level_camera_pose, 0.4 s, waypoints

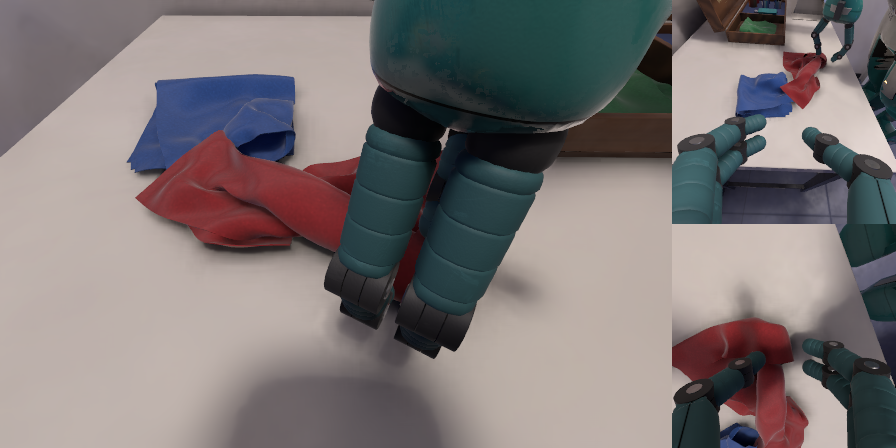R 42 127 93, -1 100 0, -48 0 -88, 35, tips 0 -27 145, 12 26 147, -12 26 146. L -299 25 231, 82 58 -2, -2 -1 -100, 34, tips 0 26 146, 12 -25 146, -12 -25 147. Base. Head 0 49. Camera 173, 0 75 66, 100 0 0
R510532273499600500452500412035t500500500i500500500m500500500 L425506308582558498498499400034t500500500i500500500m500500500 B500500500 E500500

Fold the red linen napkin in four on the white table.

R510536272499600501451500413036 L425506308582558498498499400035i500499500
